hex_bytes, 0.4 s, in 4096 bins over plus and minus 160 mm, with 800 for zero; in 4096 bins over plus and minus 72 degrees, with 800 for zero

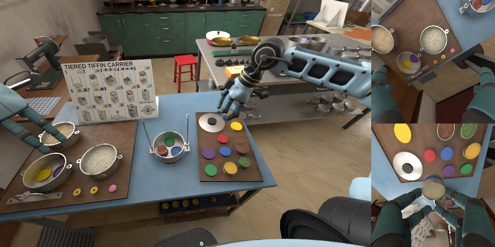R 141 362 390, -30 95 8, -12 4 -99, 38, tips 19 -26 130, 19 28 131, -19 10 127, -19 -10 127. L -380 288 225, 0 100 0, 88 0 -47, 112, tips 19 86 119, 19 -87 118, -19 -85 119, -19 86 119. Base. Head -15 48. Camera 581, 0 75 67, 100 0 0

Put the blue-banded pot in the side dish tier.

45192261783F7FC8BDCAC8008008008008008008008008008008008007FE7FC802800800800000800800800800800800800800800800800800800800800800800
